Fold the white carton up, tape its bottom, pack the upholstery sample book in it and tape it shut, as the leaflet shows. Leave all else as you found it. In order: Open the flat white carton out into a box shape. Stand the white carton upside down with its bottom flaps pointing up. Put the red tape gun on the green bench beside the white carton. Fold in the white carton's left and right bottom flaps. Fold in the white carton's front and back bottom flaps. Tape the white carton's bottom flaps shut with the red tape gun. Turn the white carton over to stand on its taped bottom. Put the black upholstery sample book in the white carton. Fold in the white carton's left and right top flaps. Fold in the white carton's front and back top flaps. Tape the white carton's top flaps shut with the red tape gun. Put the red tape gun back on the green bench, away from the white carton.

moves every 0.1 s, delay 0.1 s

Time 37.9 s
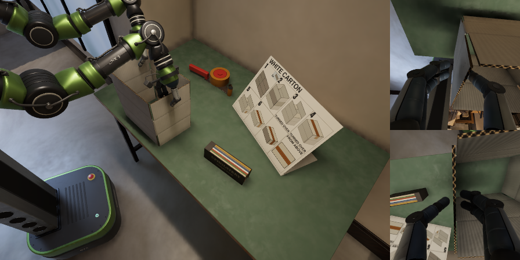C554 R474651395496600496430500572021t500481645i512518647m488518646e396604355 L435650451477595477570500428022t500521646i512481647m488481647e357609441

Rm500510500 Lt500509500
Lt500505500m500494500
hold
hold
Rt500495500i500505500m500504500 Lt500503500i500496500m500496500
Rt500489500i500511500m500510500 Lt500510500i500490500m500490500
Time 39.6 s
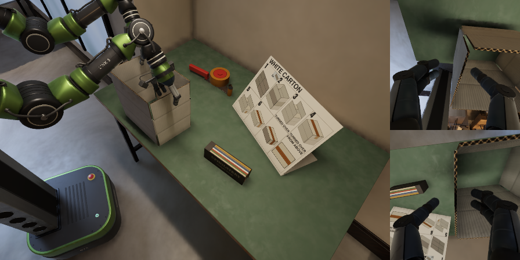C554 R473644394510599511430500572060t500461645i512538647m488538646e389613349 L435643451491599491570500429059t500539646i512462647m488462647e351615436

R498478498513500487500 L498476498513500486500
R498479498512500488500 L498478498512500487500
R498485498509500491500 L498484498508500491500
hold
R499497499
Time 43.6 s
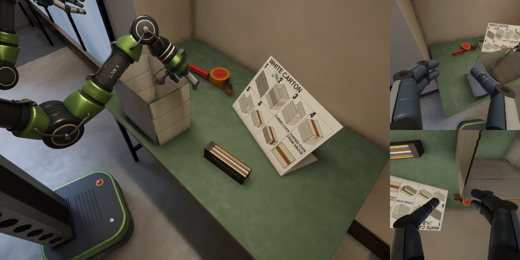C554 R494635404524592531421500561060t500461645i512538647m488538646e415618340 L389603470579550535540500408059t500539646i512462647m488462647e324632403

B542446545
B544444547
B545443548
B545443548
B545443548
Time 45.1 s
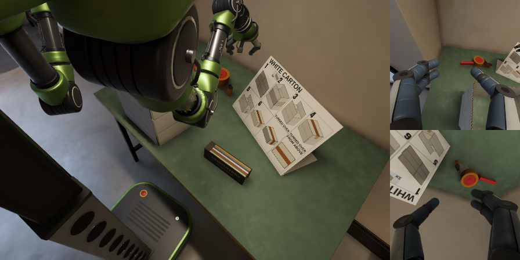C554 R546635451508592538402499520060t500461645i512538647m488538646e500619358 L424603465556550566576500435059t500539646i512462647m488462647e391632377

B506491508
hold
hold
hold
hold
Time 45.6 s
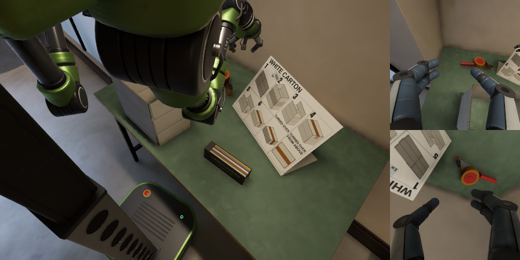C554 R547635453507592539402500518060t500461645i512538647m488538646e502619359 L424603465555550567577500436059t500539646i512462647m488462647e393632376

hold
hold
hold
hold
hold
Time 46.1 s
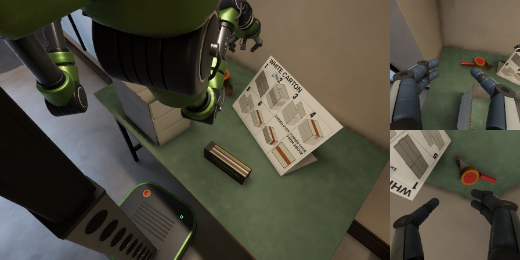C554 R547635454507592539402500519060t500461645i512538647m488538646e503619360 L424603465555550567577500436059t500539646i512462647m488462647e393632376

hold
hold
hold
hold
R500502499 L500502498
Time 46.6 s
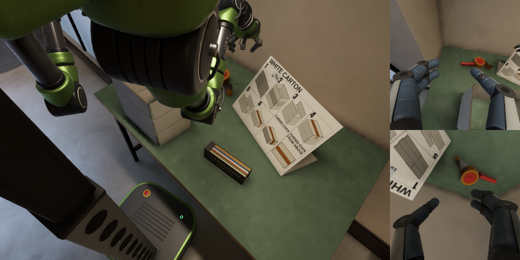C554 R547635453507592539402500518060t500461645i512538647m488538646e502619360 L424603465555550567577500436059t500539646i512462647m488462647e393632376

R500508498e500508501 L500508498e500509501
R500516498e500517501 L500516498e500517501
R500524498e500524500 L500524499e500525501
R500530499e500526499 L500530499e501526497
R500531499e500526499 L500531499e501526496
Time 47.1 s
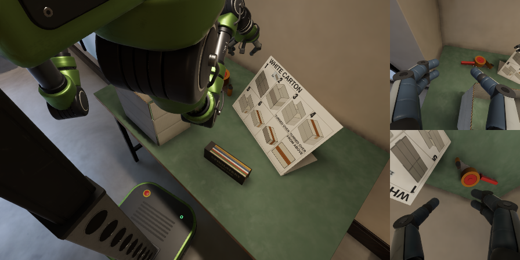C554 R547641453507592539402500518060t500461645i512538647m488538646e502626359 L424609465555550567577500436059t500539646i512462647m488462647e393639375

R500529499e500526500 L500528498e501526498
R500525498e500525501 L500525498e500526501
R500524498e500525501 L499524499e500526502
R500523499e500525501 L500524499e500525502
R500524499e500525501 L500524499e500525501
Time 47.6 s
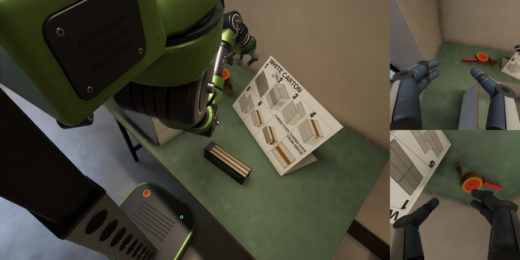C554 R547654453507592539402500518060t500461645i512538647m488538646e502637359 L424622465555550567577500436059t500539646i512462647m488462647e394651375

R500524499e500525501 L500524499e500525501
R500524499e500525501 L500524498e500525501
R500524499e500525501 L500524498e500526501
R500521499e501525502 L500521498e499526504
R500514499e501520503 L500514499e499521506
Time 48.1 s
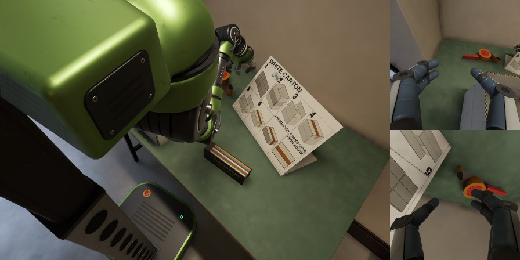C554 R547665453507592539402500518060t500461645i512538647m488538646e502648359 L424633465555550567577500436059t500539646i512462647m488462647e394662375

R500506499
hold
hold
hold
hold
hold
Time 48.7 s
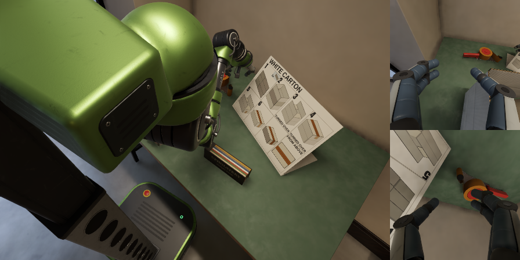C554 R547667453507592539402500518060t500461645i512538647m488538646e503651360 L424635465555550567577500436059t500539646i512462647m488462647e393665376

R496504508501493500500t500495500i500505500m500506500
R493509517502486501500t500496500i500504500m500505500
R490512525503482501500t500491500i500510500m500510500
R490513527503481501500t500497500i500504500m500503500
R489513528504480501500t500490500i500510500m500510500
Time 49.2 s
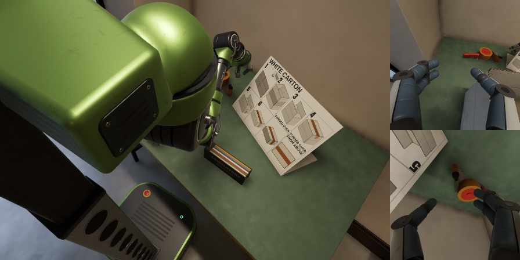C554 R545671460500591541400499503073t500454645i512544647m488545647e503651360 L424635465555550567577500436059t500539646i512462647m488462647e393665376

R489514528506480502500t500497500i500503500m500503500
R488515529507481502500t500489500i500511500m500511500
R488515530508481502500t500497500i500503500m500503500
R487516532509482502500t500489500i500511500m500511500
R487516534511482502500t500496500i500504500m500504500
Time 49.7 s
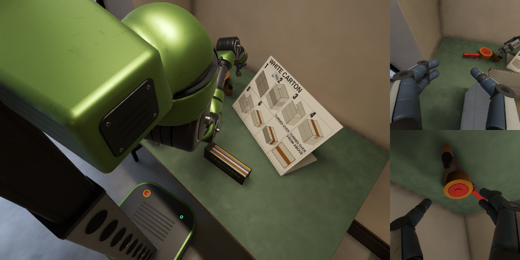C554 R538678475483587546404497471093t500444645i512554647m488554647e505648363 L424635465555550567577500436059t500539646i512462647m488462647e393665376

R486518535512484503500t500489500i500511500m500511500
R486517534513485503500t500484500i500516500m500516500
R490512524510490502500
Ri500509499
hold
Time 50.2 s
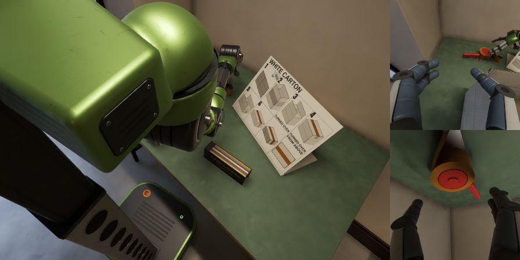C554 R533684488471579554412500453126t500425645i512574647m488574647e506645367 L424635465555550567577500436059t500539646i512462647m488462647e393665376

hold
hold
R499516502
R498533505500499500500
R497545507
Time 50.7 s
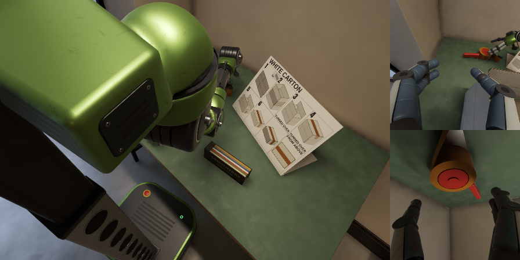C554 R533689488471579554412500453126t500425645i512574646m488574647e506645368 L424635465555550567577500436059t500539646i512462647m488462647e393665376

R497543506500499500500t500504500i500495500m500496500
R497536504t500512500i500488500m500488500
R498527501t500512500i500488500
R499516499t500511500i500489500m500490500
R500507498t500511500i500489500m500490500
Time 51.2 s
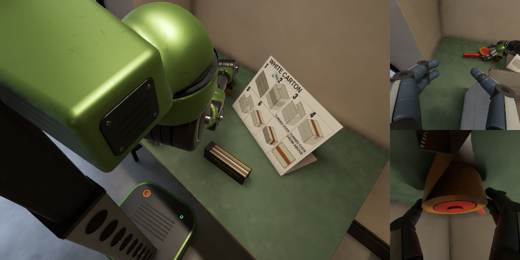C554 R532704491470579554412500452107t500437646i512561647m488562647e507642371 L424635465555550567577500436059t500539646i512462647m488462647e393665376

Rt500499500i500488500m500490500
Rt500499500i500499500m500500499
Rt500511502i500494502m500496501
R501498499t500524502i500488502m500490502
R500493499t500531500i500480501m500482501
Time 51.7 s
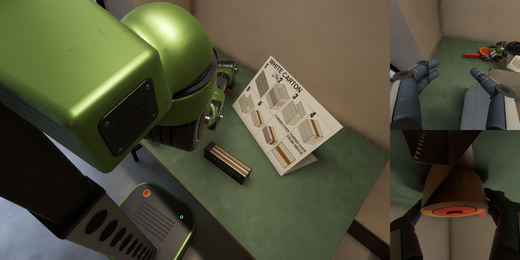C554 R532704490470579554412500452101t500441646i512559647m488559647e507642371 L424635465555550567577500436059t500539646i512462647m488462647e393665376

R500487499t500527500i500478501m500480501
R500477499i500476501m500478501
R500470499 L499499498
R500462498
R500459499
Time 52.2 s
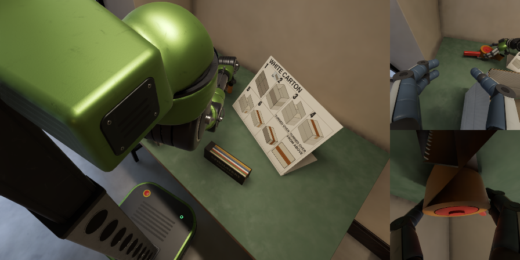C554 R532696490471579554412500452099t500443646i512560647m488559647e506643369 L424635465555550567577500436059t500539646i512462647m488462647e393665376

R500468499
hold
hold
R500497499
hold
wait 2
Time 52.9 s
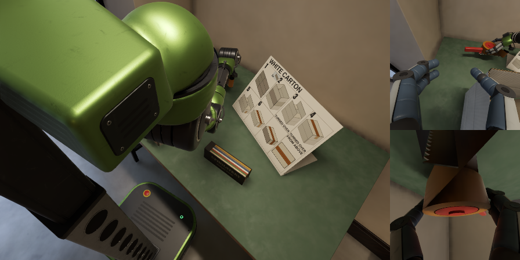C554 R532688490471579554412500452099t500443646i512560647m488559647e506644369 L424635465555550567577500436059t500539646i512462647m488462647e393665376

R503484483500502501500
R507470467501504502500
R510459454501505503500
R510457451501504503500
R510457451501503503500
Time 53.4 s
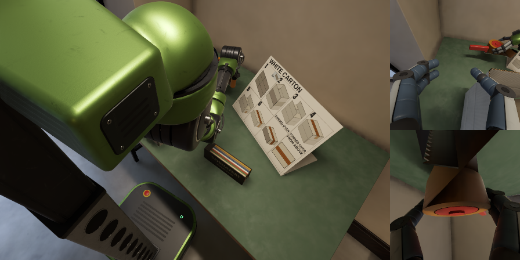C554 R535677478472578556410499457099t500443646i512560647m488559647e505651359 L424635465555550567577500436059t500539646i512462647m488462647e393665376

R509458452500502503500
R510458452500501503500
R510457452500501503500
R510457452501500502500
R510457451
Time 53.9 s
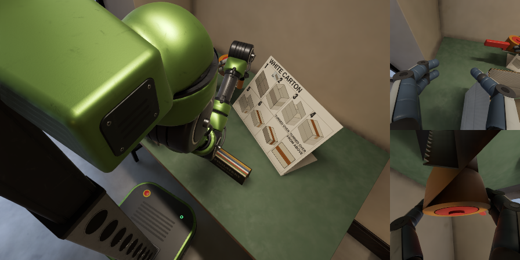C554 R539659458470576558409496459099t500443646i512560647m488559647e506656349 L424635465555550567577500436059t500539646i512462647m488462647e393665376

R509457451
R509457452500498500500
R509457452500497500500
R510457452499497499500
R510457452499497498500
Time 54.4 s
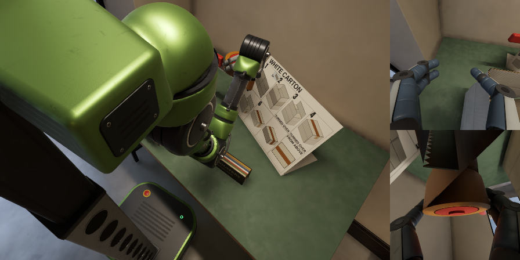C554 R543641437470576558410497457099t500443646i512560647m488559647e510656345 L424635465555550567577500436059t500539646i512462647m488462647e393665376

R510456452499496498500
R510456452498496497500
R509459455498496497500
R506471468498497497500
R503485483499498499500
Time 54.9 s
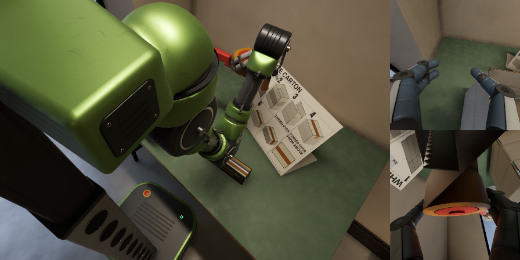C554 R548624419471578555412500453099t500443646i512560647m488559647e518653346 L424635465555550567577500436059t500539646i512462647m488462647e393665376

hold
hold
hold
hold
R499498498
B498504500
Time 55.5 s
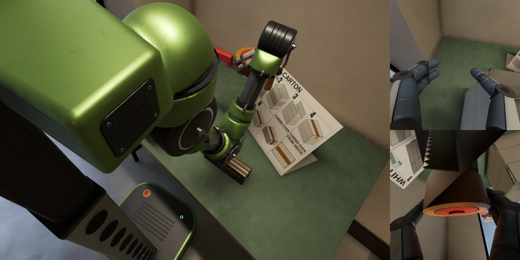C554 R548623418470579554412500452099t500443646i512560647m488559647e519653346 L424635465555550567577500436059t500539646i512462647m488462647e393665376

B493511500
B487519500
B482527501
B478535501
B474541501
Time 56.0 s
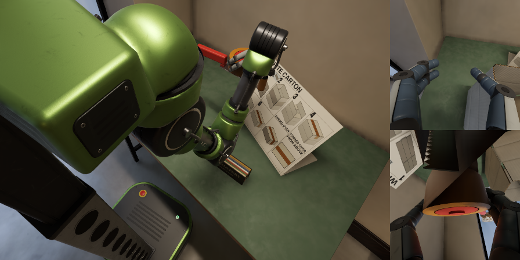C554 R540623417470579554412499452099t500443646i512560647m488559647e511653346 L416635465555550567577501436059t500539646i512462647m488462647e385665376

B471546500
B468551501
B465555501
R498498499 B463558501
B462559501
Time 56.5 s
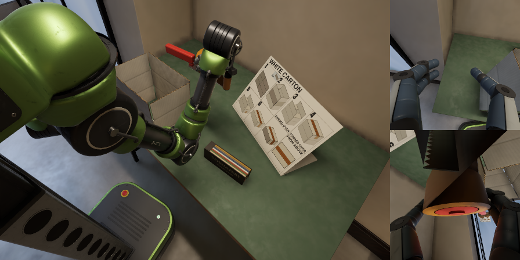C554 R506623417470579554413500451099t500443646i512560647m488559647e473653346 L382635464555550567577500436059t500539646i512462647m488462647e347665375

B462560501
B462559501
B463558501
B465555501
B468551501
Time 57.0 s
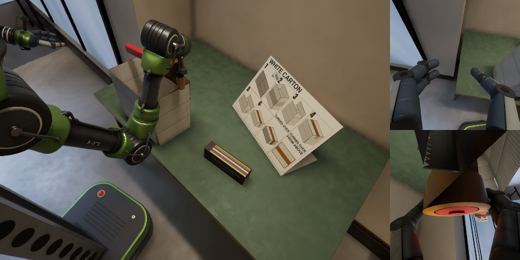C554 R468623417470579554413500451099t500443646i512560647m488559647e436653346 L344635464555550567577500437059t500539646i512462647m488462647e310665375

B471546501
B474540500
B478534500
B483527501
B488519501
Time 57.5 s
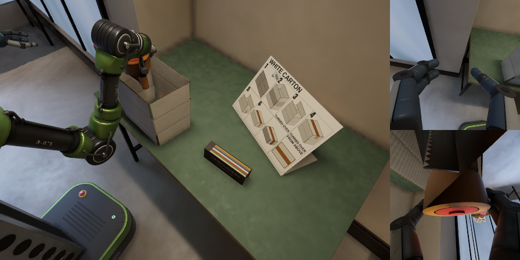C554 R441623417470579554413500451099t500443646i512560647m488559647e412653346 L317635464555550567577500437059t500539646i512462647m488462647e286665374

B493511500
hold
hold
hold
hold
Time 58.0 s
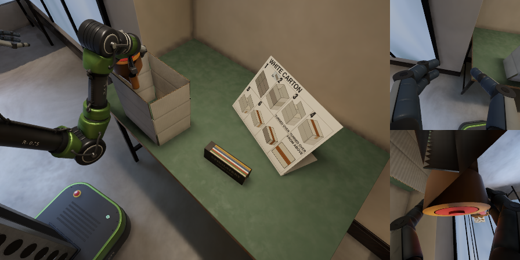C554 R437623417470579554413500451099t500443646i512560647m488559647e409653346 L313635464555550567578500437059t500539646i512462647m488462647e283665374

hold
hold
hold
Rt500524500m500477501
hold
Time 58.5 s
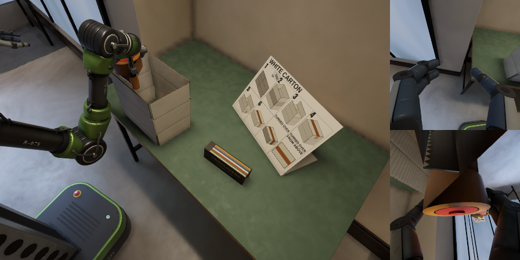C554 R437623417470579554413500451099t500443646i512560647m488559647e409653346 L313635463555550567578500437059t500539646i512462647m488462647e283665374

hold
hold
R502478508502502501500
R505458517503504502500
R507442525504506502500
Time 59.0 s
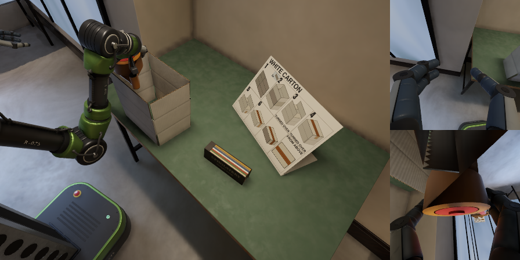C554 R437622418470578554413500451099t500443646i512559647m488559647e410652346 L313635463555550567578500437059t500539646i512462647m488462647e283665374

R507439527504507503500
R506440529505508503500
R506442532506509504500
R505445536506511505500
R504449540505512506500
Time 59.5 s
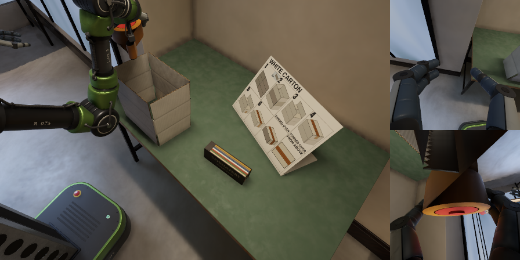C554 R441595432473573563407498462099t500443646i512559647m488559647e421633368 L313635463555550567578500437059t500539646i512462647m488462647e283665374

R503454545504515507500
R501460549502517508500
R498470551500519509500
R495482550498520509500
R493497545496521508500
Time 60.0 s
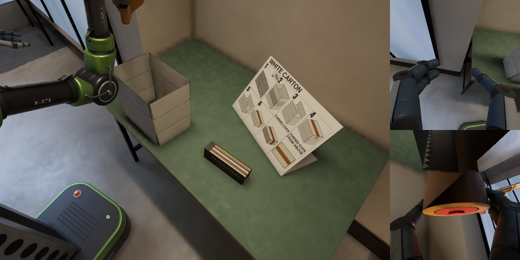C554 R442578454480568571402487485099t500443646i512559647m488559647e418616384 L313635464555550567578500437059t500539646i512462647m488462647e283665374

R491510540495521507500
R488525534494521505500
R486537529493521504500
R484549522493521502500
R483556515493520501500
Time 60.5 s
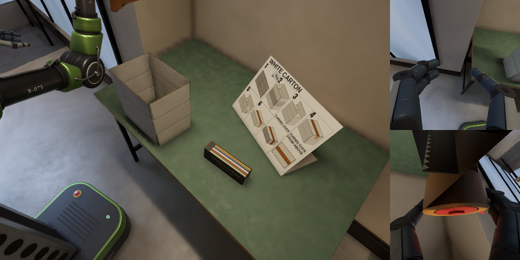C554 R438586471496573568404479518099t500442646i512559647m488559647e405614391 L313635464555550567578500437059t500539646i512462647m488462647e283665374

R482560509493518499500
R482561504493517498500
R482562501494515498500
R483562498495514498500
R484563496495513497500
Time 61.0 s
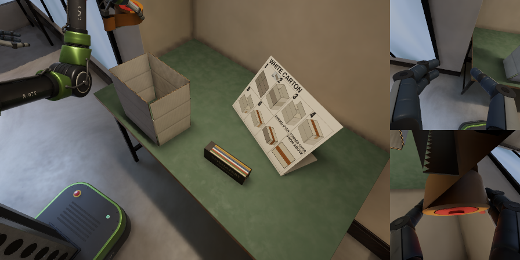C554 R431611474513579559411483542099t500442646i512559647m488559647e395623388 L313635464555550567578500437059t500539646i512462647m488462647e283665374

R484562494495513497500
R483562493495512497500
R483562492496512496500
R483562490497510496500
R484562489497509495500
